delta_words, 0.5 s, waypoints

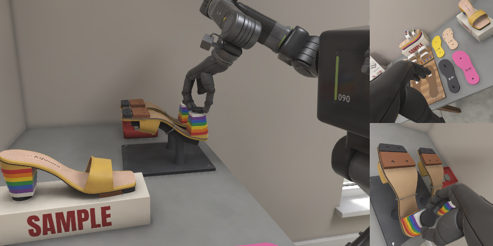R 39 177 807, -2 100 1, -74 -2 67, 33, tips 14 23 124, 24 71 125, 6 71 126, -9 41 58, -22 41 52. L 272 28 380, 0 100 0, 94 0 33, 96, tips 15 12 123, 21 -106 124, 4 -106 125, -13 -107 122, -28 -104 102. Base. Camera 343, 0 27 96, 100 -1 0

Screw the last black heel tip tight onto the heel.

R left 1 down 1 away 1 tipaway 0 open 10t500495500i500505500m500506499r500500505l500498504 L away 1
